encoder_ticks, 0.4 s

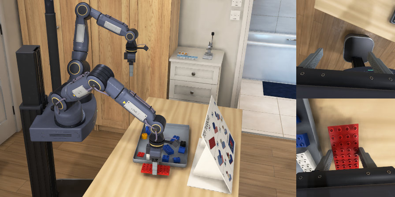R joints 34 45 8 77 -29 52 -3, 501 -460 857, 0 0 -100, -16 -99 0, 63. L joints -15 6 -9 110 -21 68 15, 375 234 1069, 0 0 -100, 0 -100 0, 110. Torso joints 540. Camera 413 -1752 1798, 3 91 -42, 100 -2 2
2433,2555,2135,2923,1716,2644,2019,63,1872,2115,1944,3298,1814,2821,2216,110,540

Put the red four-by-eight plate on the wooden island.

2445,2582,2128,2915,1711,2618,2012,53,1872,2115,1944,3298,1814,2821,2216,110,540
